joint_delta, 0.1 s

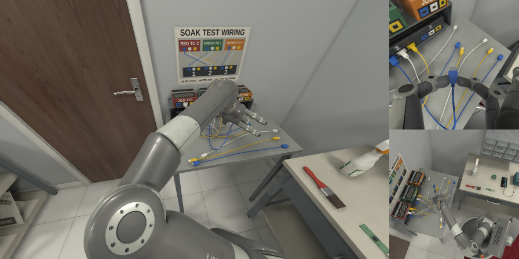R joints -98 53 -110 109 25 63 78, 604 147 146, 57 -30 -76, -38 -92 8, 14, tips 0 -21 158, 30 125 156, 0 15 160, -30 123 159. Torso joints 500. Base. Head 17 41. Camera 37 206 558, 71 20 -67, 28 -96 1

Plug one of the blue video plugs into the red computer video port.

R445478497500511490464486t500519489i500501499m500471480r500503498 B500500500
